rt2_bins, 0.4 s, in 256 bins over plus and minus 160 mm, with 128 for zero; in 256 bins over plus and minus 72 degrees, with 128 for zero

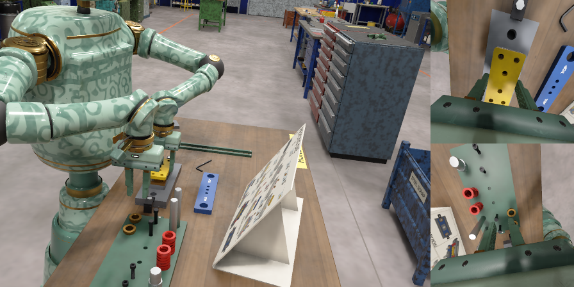R 382 -274 164, -1 -1 -100, -97 -24 1, 27. L 298 14 74, 0 -1 -100, 97 24 0, 56. Base. Camera 786 -957 663, -28 87 -42, 94 34 9

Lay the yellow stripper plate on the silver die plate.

0 128 128 128 128 128 128 193 128 128 120 128 128 128 150 128 128 128
